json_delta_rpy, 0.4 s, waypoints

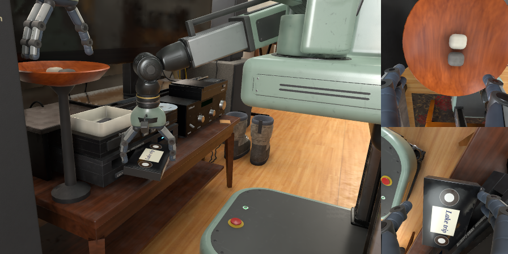R 429 192 83, 4 -9 -100, 86 51 -1, 114, tips 0 -65 145, 12 63 147, -12 70 144. L 527 368 365, 0 0 -100, 0 -100 0, 126, tips 0 75 145, 12 -74 147, -12 -74 147. Camera -11 830 417, 42 -85 -30, -89 -46 4

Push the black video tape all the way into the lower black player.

{"right": {"position": {"x": -29.4, "y": -31.8, "z": -0.5}, "rotation": {"roll": 1.6, "pitch": 2.1, "yaw": 35.0}, "grip": 0.88, "thumb": {"thumb_x": 0.0, "thumb_y": -0.3, "thumb_z": 0.1}, "middle": {"middle_x": 0.0, "middle_y": -6.0, "middle_z": 2.0}}, "left": {"position": {"x": -0.2, "y": -0.1, "z": 0.1}, "rotation": {"roll": 0.1, "pitch": -0.1, "yaw": 0.0}}}
